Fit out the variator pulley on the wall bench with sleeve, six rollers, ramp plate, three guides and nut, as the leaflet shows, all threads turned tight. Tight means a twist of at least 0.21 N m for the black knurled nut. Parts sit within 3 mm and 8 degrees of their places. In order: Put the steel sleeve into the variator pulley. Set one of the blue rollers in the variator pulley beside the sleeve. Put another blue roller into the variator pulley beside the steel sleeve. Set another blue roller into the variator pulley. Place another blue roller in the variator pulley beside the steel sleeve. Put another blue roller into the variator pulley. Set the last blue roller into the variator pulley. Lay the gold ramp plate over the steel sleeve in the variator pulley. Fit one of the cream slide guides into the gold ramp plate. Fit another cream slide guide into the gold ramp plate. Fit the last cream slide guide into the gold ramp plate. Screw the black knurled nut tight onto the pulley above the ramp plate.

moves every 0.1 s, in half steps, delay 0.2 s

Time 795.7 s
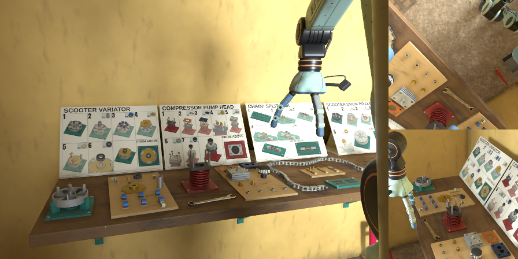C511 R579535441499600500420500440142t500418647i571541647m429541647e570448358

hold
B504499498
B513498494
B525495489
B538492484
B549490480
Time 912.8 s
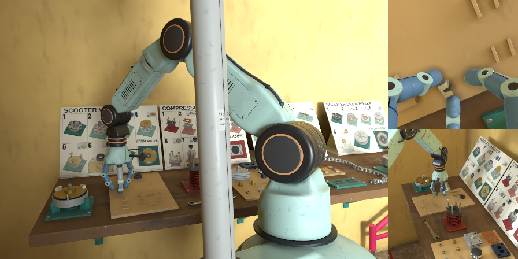C511 R438597473500600500436500423031t500476646i520512647m480512646e496480437

Rt500506500i495498500m505497500
Rt500504498i496498498m504498498
Rt500505498i495497497m506496497
hold
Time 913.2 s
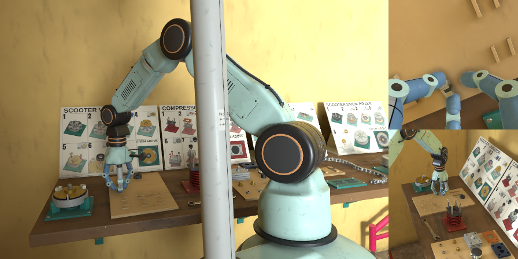C511 R438597473500600500436500423020t500482647i515509646m484510647e496480437

Rt500505499i496498499m506495498
Rm505495498
hold
Rm504494497
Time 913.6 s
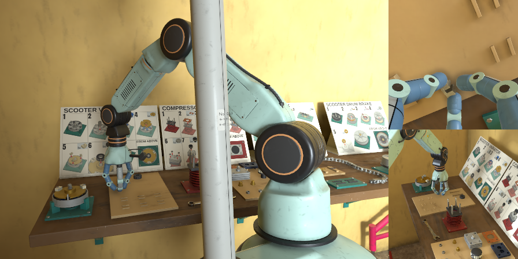C511 R438597473500600500436500423015t500483647i510506644m485510647e496480437

R500494500
R500480500
R498458496
R492434486500502500500
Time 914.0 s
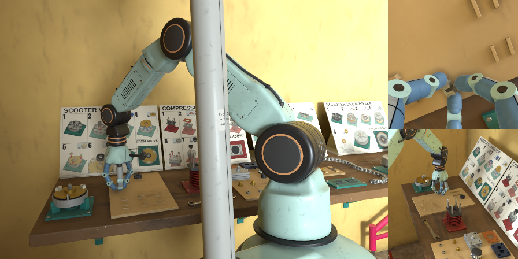C511 R438595473500600500436500423014t500483647i509506644m486510646e497479436

R480422470
R469424450500504500500
R457438434499506502500
R449448424501506503500t500505498m503493498
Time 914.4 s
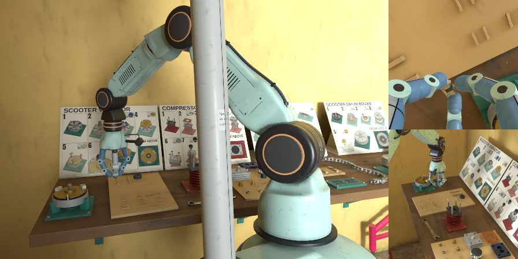C511 R434580467500600500435500424014t500483647i509506644m486510646e500472430

R448460419499506502500
R445466415499506502500
R444478417499506502500
R446492418499508502500
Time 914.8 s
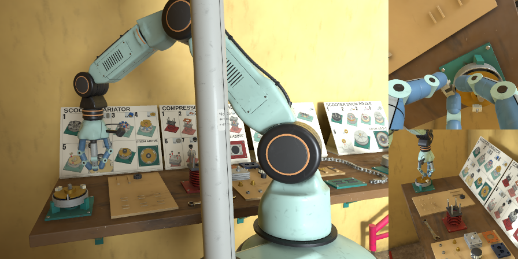C511 R423570449498600501431499427015t500483647i509506644m485509647e498469422

R454514432499506502500
R470540452499504502500
R482552476
R493552492
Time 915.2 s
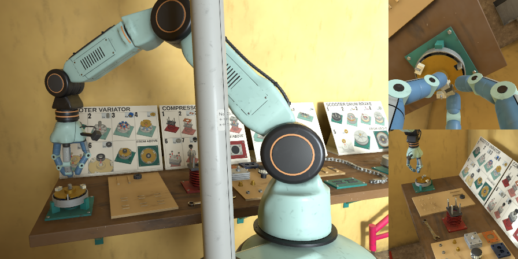C511 R413573435497600501428499430015t500483647i509506644m484509647e491473416

R498538499
R500522500
hold
R500502500
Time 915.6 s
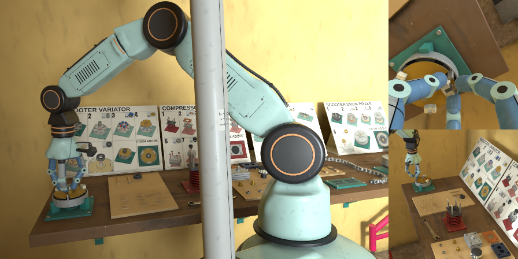C511 R412581434497600501428498431015t500483647i509506644m484509647e488476417

R500502500
hold
hold
R501506498502494501500
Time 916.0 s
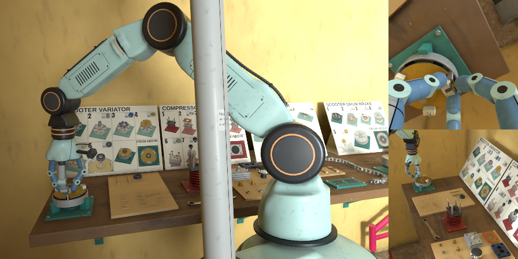C511 R412582433497600501428498431015t500483647i509506644m484509647e488476417

R501512498503490499500
R501514498
R501516498500498500500
R501518498
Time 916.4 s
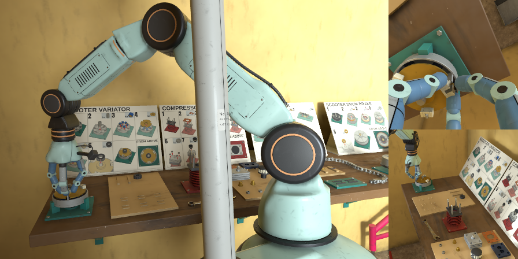C511 R412583433497600502431499427015t500483647i509506644m484509647e488476417

R501516498
hold
hold
Rt500502499i501500501m504496498
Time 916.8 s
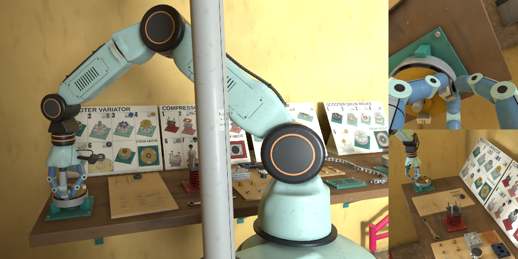C511 R412586433497600502432499427013t500485646i509506644m484509647e487477417

Ri502501501m503496498
Ri501500500m504496498
R503500499
R502500497t500501499m503497499
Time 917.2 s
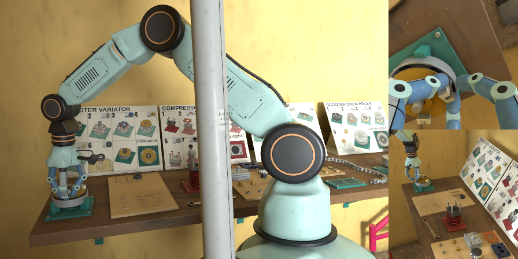C511 R412586433497600501431499427014t500485646i510506645m484509647e487477417

R502500497t500501500m501499500
Rt500499500i501501501m499500500
Rt500497500i503502500m497501499
Rt500494500i505503500m496502499
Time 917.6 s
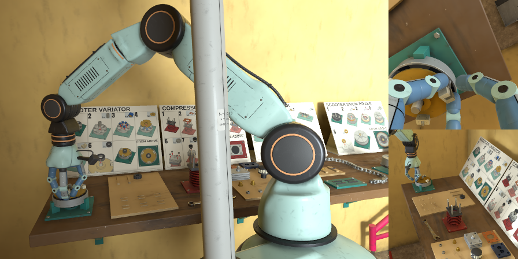C511 R412586433497600502431499427015t500485646i510506645m483510647e487477417

Rt500494500i507504501m495503499
Rm498501500
Ri505503501
Ri503502501
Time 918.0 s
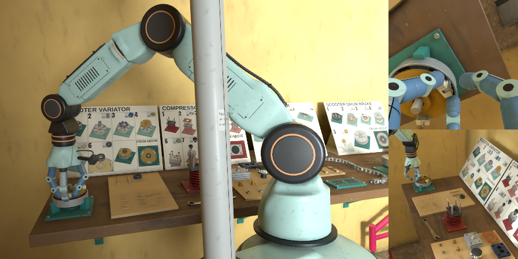C511 R413586432497600501431499427027t500478646i517510645m479512646e487477417

hold
hold
R500486500
R500468500
R504450505
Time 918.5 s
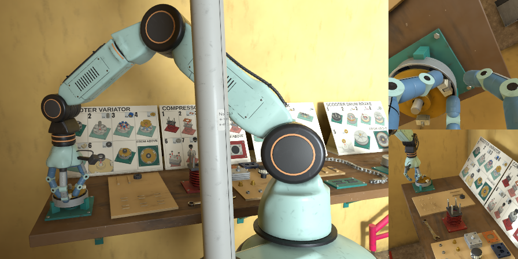C511 R413586432497600501431499427030t500478646i519511646m480512646e488477417

R509438517500502500500t500493500i506503500m495503500
R521444544500506500500
R533460570498508499500
R542476587499508497500
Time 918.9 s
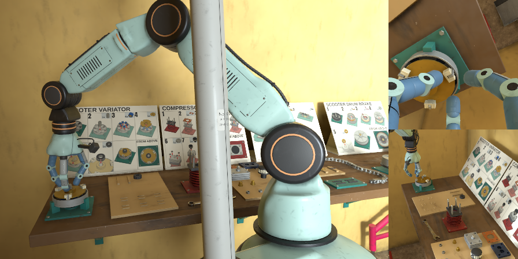C511 R414574435497600502431499428035t500474646i522513646m478513646e493472417

R544488595501510498500
R548498597499510497500
R546504596499510497500
R546510596500510500500
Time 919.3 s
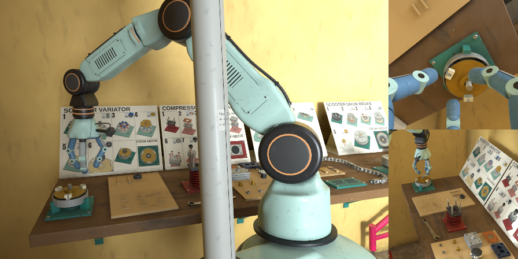C511 R423570454498600501426499433042t500471646i525514646m475514646e498470425

R546512596500510500500
R546514596501510498500
R546518596501510498500
R544524595501510498500
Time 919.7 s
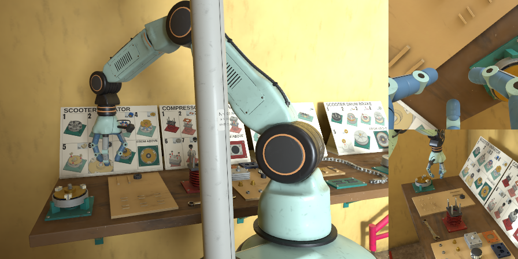C511 R433572475498600500421499439042t500471646i525514646m475515646e501473434

R545530591501510498500
R541542584501510498500
R534550573500508500500
R521550547500504500500
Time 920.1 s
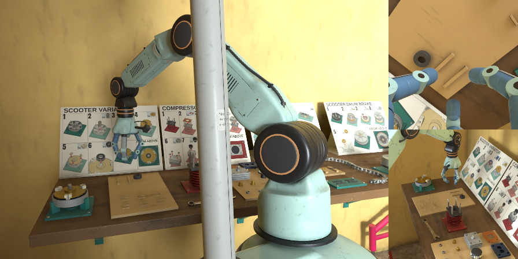C511 R443578495499600500417499445042t500471646i525514646m475515646e503480444

R511546525501502498500
R502530508
R502516501
hold
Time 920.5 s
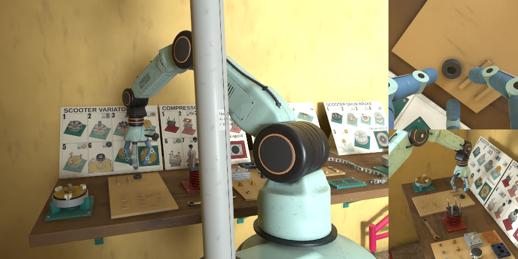C511 R447588504500600499415500447042t500471646i525514646m475515646e502486449

hold
hold
R497510501
R496520500
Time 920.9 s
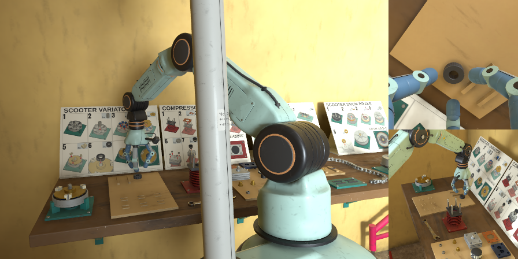C511 R448589504500600500415500447042t500471646i525514646m475515646e502486449

R496526500
R497528501
R499526502
R499522502
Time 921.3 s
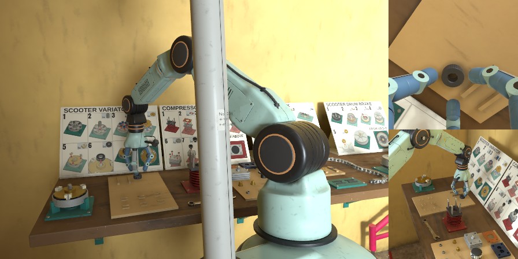C511 R447593504500600500415500447042t500471646i525514646m475515646e500489450

R500514500
R500508500
hold
hold
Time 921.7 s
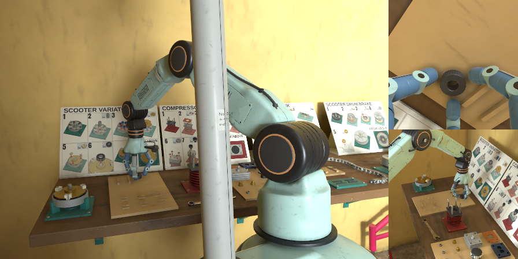C511 R447597504500600500415500447042t500471646i525514646m475515646e500491451

Rt500504500i496498500m504498500
hold
Rm504498500
Rt500504500i496498500m504498500
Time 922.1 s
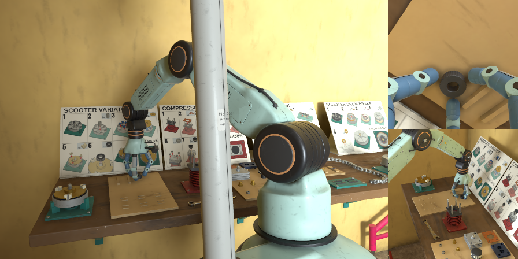C511 R447598505500600500415500447037t500474646i523513646m477513646e500491451

Ri496498500m504498500
Rt500504500m504498500
Rt500501500i496498500m504498500
Ri499499500m501499500
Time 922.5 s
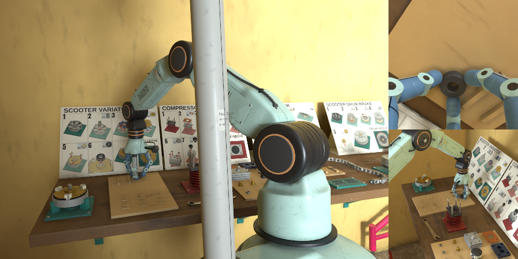C511 R447598505500600500415500447029t500477646i519511647m481511647e500491451

Rt500504498i494496497m506496497
Rt500509496i489493494m511493494
Rt500511496i486492493m513492493
Ri487493494
Rm513493494
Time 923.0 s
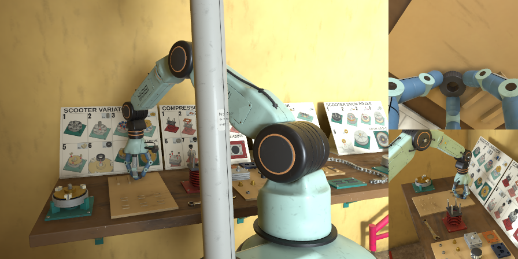C511 R447598505500600500415500447026t500478646i518510646m482510646e500491451

hold
Ri488492494
R500498500
R500486500
R499470497500498500500
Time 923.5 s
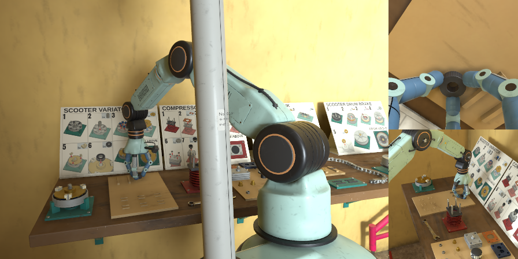C511 R447598505500600500415500447026t500478646i518511646m482510646e500491451

R494448490500490500500
R487432479500480500500
R475432460500462500500
R465442445500446500500
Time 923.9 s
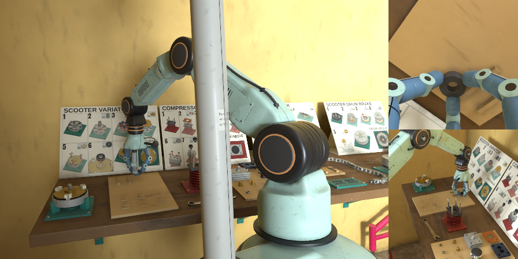C511 R446589503500600500418500443026t500478646i518510646m482510646e501485448

R460454438500436500500
R458462432500432500500
R457468431500432500500
R457474434501434498500
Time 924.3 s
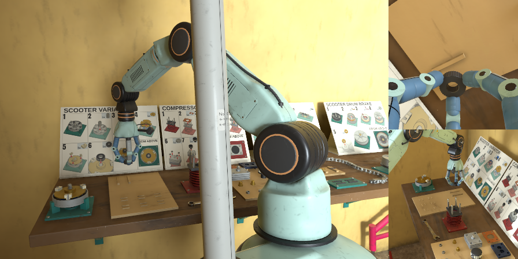C511 R438578491500600501448500414026t500478646i518510646m482510646e500478440

R457476431499432497500
R457478431498430499500
R456480433500432500500
R456482433500432500500
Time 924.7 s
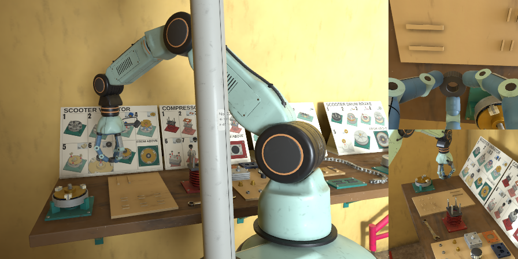C511 R429572476500600501497501400026t500478646i518510646m482510646e497476432

R457486431500432500500
R458490432500432500500
R457494431498432499500
R457502434498434499500
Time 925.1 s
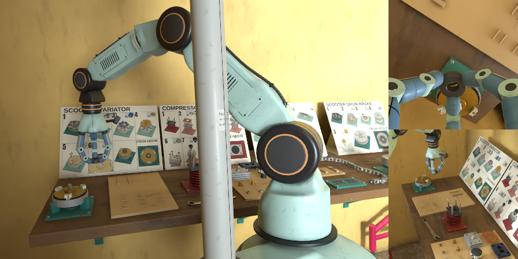C511 R419568461500600501547501412026t500478646i518510646m482510646e493475426

R462518441500440500500
R469532450500452500500
R482542471500472500500
R492540491499488502500
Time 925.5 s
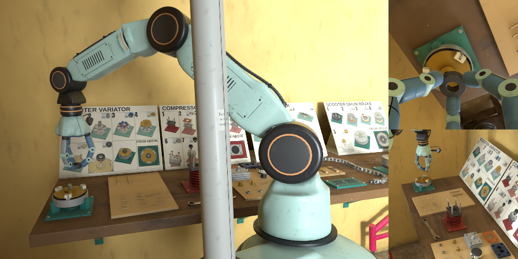C511 R410570447500600501582501443026t500478646i518510646m482510646e488478421

R499528497
R500512500
R500504500
hold
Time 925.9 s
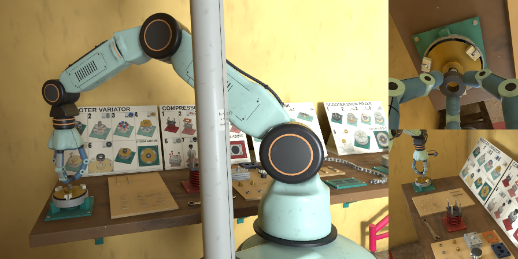C511 R409578445500600501587501451026t500478646i518510646m482510646e486481421

hold
hold
R500502500
R500504500
R500508500
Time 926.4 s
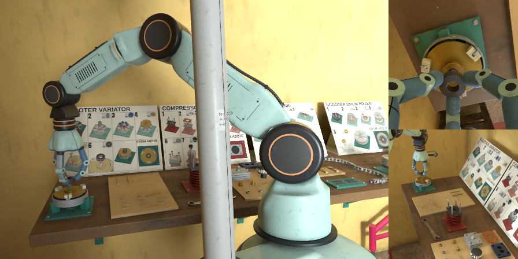C511 R409578445499600501587501451026t500478646i518510646m482510646e486481421

R500510500
R500510500501500498500t500510495i489492494m512494494
R500508500
R500508500
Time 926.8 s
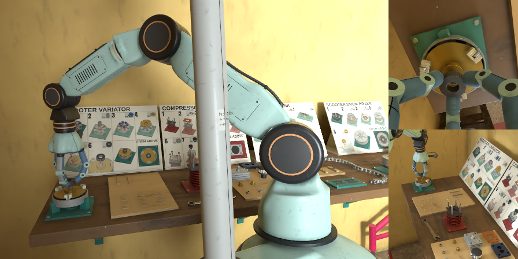C511 R409580445500600501587501451026t500478646i518510646m483510646e485482421

R500506500
R500504500
R500502500
hold
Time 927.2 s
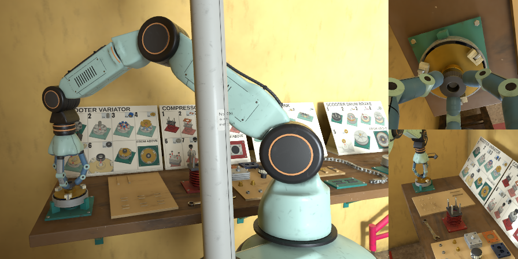C511 R409582445500600501587500451026t500478646i519510646m483510646e485482422

hold
R500500500499522502500t500512495i486491493m514492493
R500500500499550502500i485491493
R500500500497578501500m514491493
R500500500498598499500
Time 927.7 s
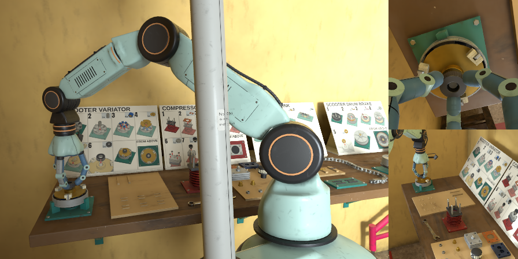C511 R409582445499600501581501441026t500478646i519510646m483511646e485482422

R499500502500608500500
R499500502500610500500
R500500500499612502500
R500500500500612500500
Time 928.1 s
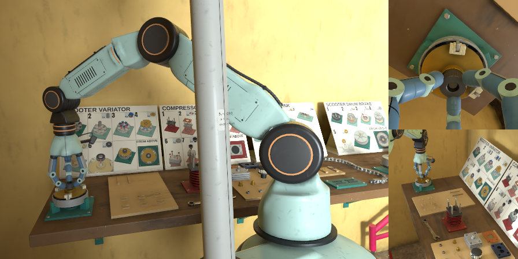C511 R408582445500600500521500402026t500479646i519510646m483511646e484483422

R500500500500612500500
R499500502500610500500
R501500503499610502500
R502500501499610502500
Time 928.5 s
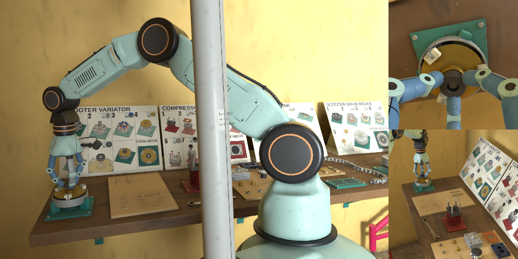C511 R408582445500600500441500419026t500479646i519510646m483510646e484483422

R502500501500612500500i484492492m513490492
R502500501500610500500
R502500501500610500500
R502500501500610500500
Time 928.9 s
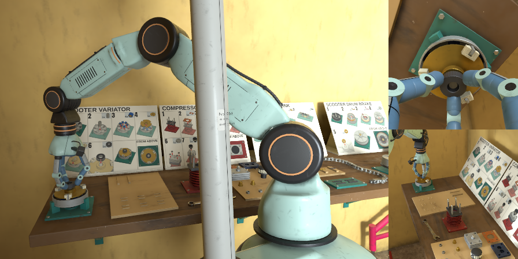C511 R408582445500600500401500489026t500479645i518510646m483510646e485483422

R502500501500610500500
R502500501499612502500
R502500501499610502500
R502500501500610500500
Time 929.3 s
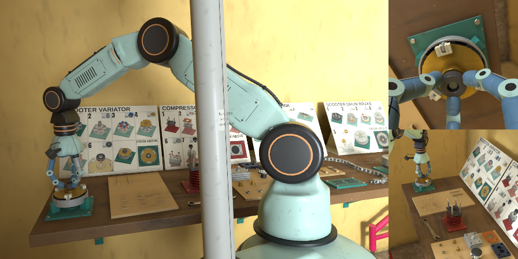C511 R409582445500600500425500566026t500479645i518510646m483510646e485483422

R501500498500610500500
R501500498500608500500
R501500498500608500500
R501500498500610500500
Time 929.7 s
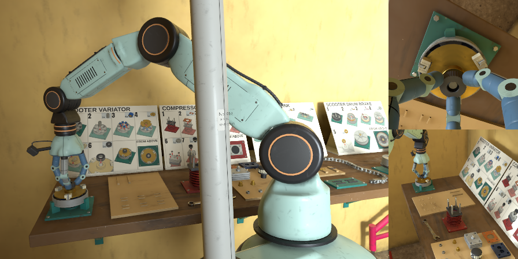C511 R409582445500600500499500600026t500479646i518510646m483510646e485483422

R500500500500610500500
R500500500500610500500
R501500498502612501500
R501500498502608501500t500509497i488494495m510493495
